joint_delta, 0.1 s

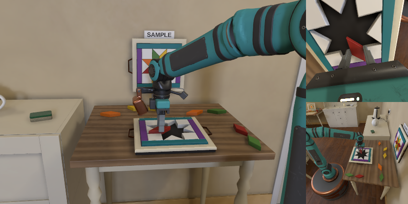R joints -4 -2 113 0 69 -67, 614 44 52, 0 0 -100, -95 32 0, 37. Base. Camera -121 414 424, 86 -39 -31, -41 -91 1

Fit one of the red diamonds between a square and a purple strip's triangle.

R495501505500494505490
